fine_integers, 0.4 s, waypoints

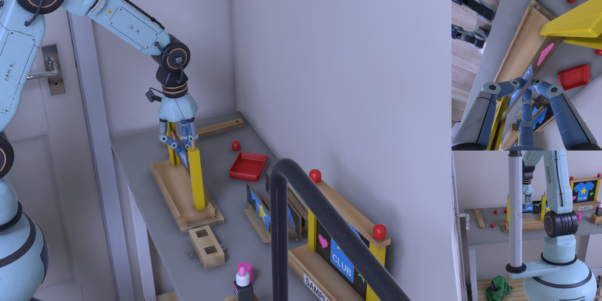R 419 59 142, 4 0 -100, 100 3 4, 0, tips 0 -12 146, 4 3 146, -5 3 145. Base. Camera 58 -1476 1100, 25 81 -53, 95 -32 -5
41903,5889,14150,21722,22331,427,27,0,-1249,14612,433,337,14573,-547,337,14537,0,0,0

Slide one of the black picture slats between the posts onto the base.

41855,5838,8284,21709,22314,466,2737,0,1212,13080,-2378,-1339,11963,2268,-1320,12032,7,-1,0
